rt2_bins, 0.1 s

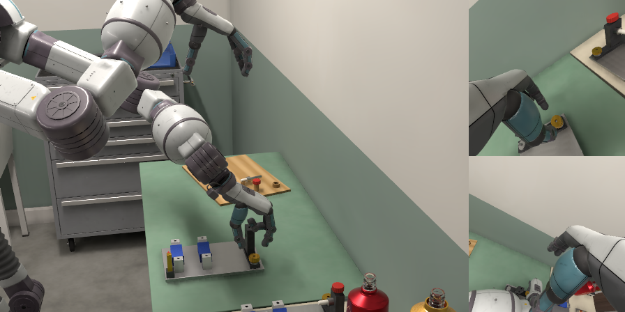R 700 -123 523, 0 0 -100, 100 0 0, 119, tips 21 -14 152, 30 130 154, 6 130 155. L 786 -224 84, -1 1 -100, -99 -13 0, 23, tips 21 -28 153, 22 -88 155, 9 -55 93. Camera 699 -1644 892, 3 93 -37, 100 -3 -2

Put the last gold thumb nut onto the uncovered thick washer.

0 128 128 128 128 128 128 0 128 128 128 128 128 128 128 128 128 128 135 141 128 128 121 205 128 128 128 128 128 128 128 128 128
